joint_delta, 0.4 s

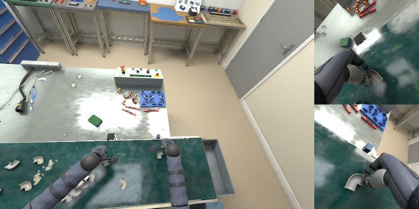R joints 61 28 -39 44 43 -70 7, 706 -364 156, -23 0 -97, 97 -7 -22, 0, tips 15 40 125, 17 53 126, 6 44 68, -10 41 61, -21 40 55. L joints 65 0 -63 51 36 -77 47, 665 -8 155, -22 1 -97, -97 -4 22, 0, tips 15 -41 124, 17 -53 126, 6 -44 69, -10 -41 61, -22 -40 55. Torso joints 761. Base. Camera 492 -205 1011, 55 -13 -83, -4 -99 13

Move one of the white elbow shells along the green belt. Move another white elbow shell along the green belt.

R499496500491499508497500t500498500i500502500m500500500r500500500l500500500 L497498499494497507499500t500502500i500498500m500500501r500500501l501500500 B500500500
